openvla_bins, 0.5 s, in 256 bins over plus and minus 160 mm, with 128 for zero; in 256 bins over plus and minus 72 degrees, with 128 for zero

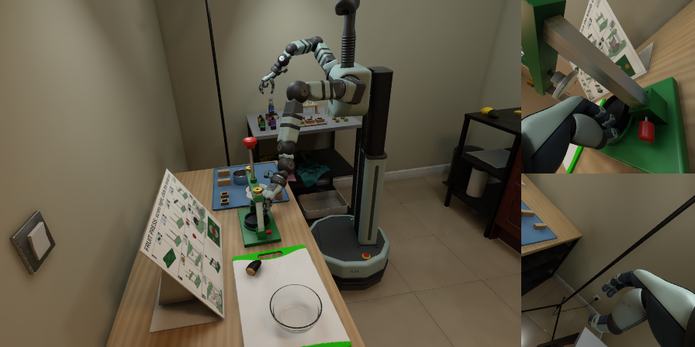R 40 -486 1794, 1 93 36, -99 5 -10, 40, tips 12 13 104, 20 66 105, 6 66 105, -8 34 55. L 13 149 1146, -13 97 21, 56 -10 82, 0, tips 12 -34 104, 19 -45 105, 8 -45 105, -9 -36 47. Base. Camera 1529, -7 -89 -45

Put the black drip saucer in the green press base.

128 128 128 128 128 128 126 128 128 128 128 128 128 128 128 128 128 128 128 130 129 130 130 128 127 0 129 129 129 128 128 128 128 127 129 128 128 128 128 128 128
